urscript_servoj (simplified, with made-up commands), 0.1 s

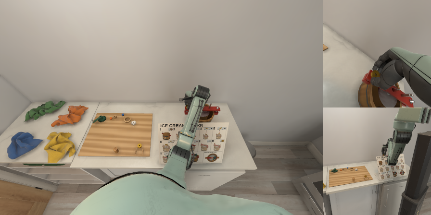R joints 49 33 90 13 -88 -20, 563 -466 212, -1 -2 -100, 90 -43 0, 23, tips 19 32 149, 31 74 150, 9 75 150, -14 52 68. Torso joints 804. Base. Head -25 49. Camera 100 -34 872, 60 -28 -75, -43 -90 0
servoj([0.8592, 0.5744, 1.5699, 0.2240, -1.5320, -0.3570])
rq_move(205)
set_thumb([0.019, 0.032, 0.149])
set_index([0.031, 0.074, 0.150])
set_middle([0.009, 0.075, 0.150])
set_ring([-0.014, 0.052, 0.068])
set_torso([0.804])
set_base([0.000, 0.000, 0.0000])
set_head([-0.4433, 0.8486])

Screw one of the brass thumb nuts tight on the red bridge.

servoj([0.8603, 0.5821, 1.5512, 0.2314, -1.5244, -0.3549])
rq_move(204)
set_thumb([0.018, 0.033, 0.149])
set_ring([-0.014, 0.051, 0.067])
set_base([0.000, 0.000, -0.0002])
set_head([-0.4420, 0.8486])
